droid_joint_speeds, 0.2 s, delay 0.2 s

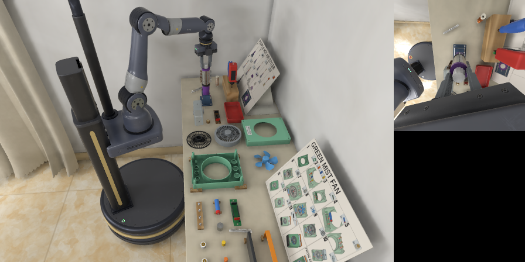R joints -10 24 77 0 79 -78, 499 76 1007, -1 0 -100, 100 -5 -1, 35. Torso joints 425. Base. Camera -98 -1128 1764, 29 67 -68, 90 -43 -3

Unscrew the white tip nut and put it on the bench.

[0.00, 0.02, -0.02, 0.01, 0.02, 2.01, 0.69, 0.000, 0.000, 0.000, 0.00]
